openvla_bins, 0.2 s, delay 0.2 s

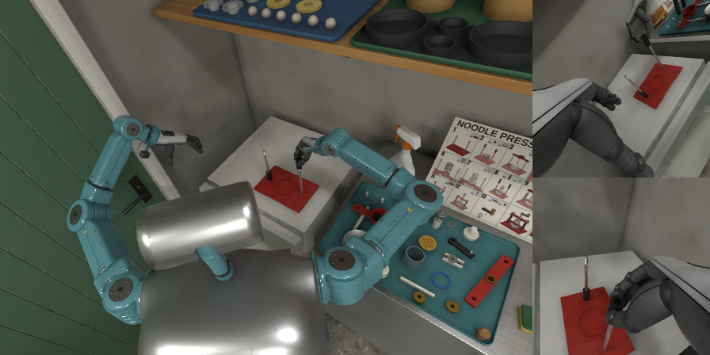R 121 -64 1109, -35 63 69, -10 -76 64, 14, tips 15 31 124, 24 59 125, 6 60 125. L -283 -68 1058, 16 64 76, -83 50 -25, 96, tips 15 12 123, 21 -106 124, 4 -106 125. Base. Camera 986, -15 -64 -76

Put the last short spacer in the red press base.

129 132 133 128 128 128 1 128 128 128 128 128 128 128 128 128 128 128 128 128 128 128 255 128 128 128 128 128 128 128 128 128 128 128 128
